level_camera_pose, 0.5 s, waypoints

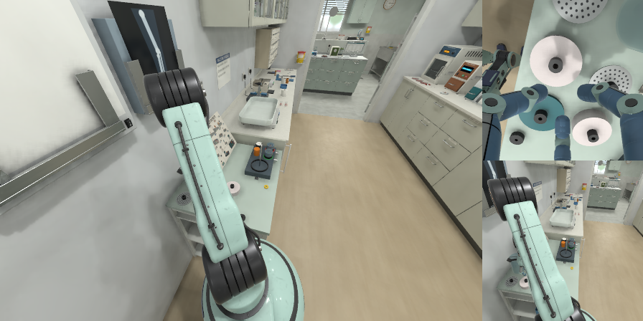R -196 646 538, 0 100 0, 44 1 90, 37, tips 0 -27 147, 23 13 146, -23 13 146. Base. Head -89 41. Camera 774, 0 66 75, 100 0 0
R451662384500600500544501590037t500500500i500500500m500500500 B500500500 E500500

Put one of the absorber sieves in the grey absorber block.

R459679409500600499510501600038i500500501m500500501
